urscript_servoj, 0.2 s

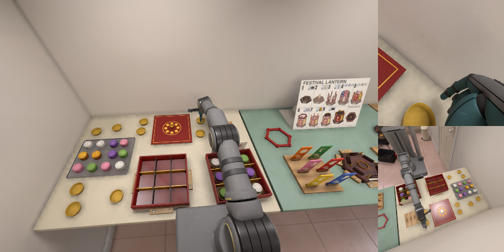R joints -3 71 -2 43 -13 31 23, 720 17 53, 0 0 -100, 98 -19 0, 47, tips 13 -2 104, 13 80 105, 5 37 62. Torso joints 581. Base. Head -5 48. Camera 19 153 733, 67 -5 -74, -8 -100 0
servoj([-0.0576, 1.2349, -0.0366, 0.7564, -0.2196, 0.5351, 0.4046])
rq_move(105)
set_thumb([0.013, -0.002, 0.104])
set_index([0.013, 0.080, 0.105])
set_middle([0.005, 0.037, 0.062])
set_torso([0.581])
set_base([0.000, 0.000, 0.0000])
set_head([-0.0805, 0.8301])

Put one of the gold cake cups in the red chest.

servoj([-0.0609, 1.2576, -0.0420, 0.7533, -0.2212, 0.5156, 0.4132])
rq_move(106)
set_thumb([0.013, -0.001, 0.104])
set_middle([0.005, 0.037, 0.063])
set_base([0.000, 0.000, -0.0001])
set_head([-0.0826, 0.8300])
